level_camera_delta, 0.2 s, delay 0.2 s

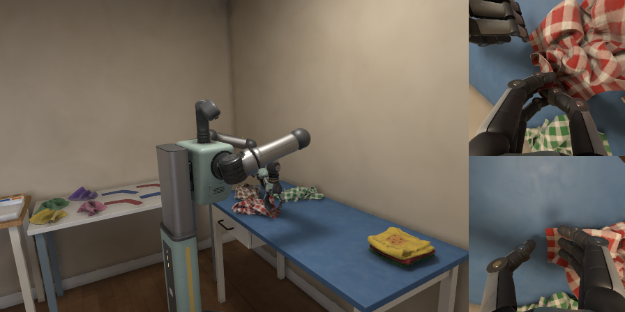R 197 649 1641, 1 100 0, -90 1 43, 37, tips 0 -28 145, 23 26 147, 0 26 147, -23 27 147. L 181 607 1795, 26 87 -43, -57 49 66, 0, tips 0 -1 141, 23 6 142, 0 -13 149, -23 4 142. Base. Camera 1559, -1 21 98, 100 5 0

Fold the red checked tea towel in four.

R489538521500500500499t500500500i500500500m500500500r500501500 L500500500500500500501t500487492i500500500m500520492r500501500 B500500500
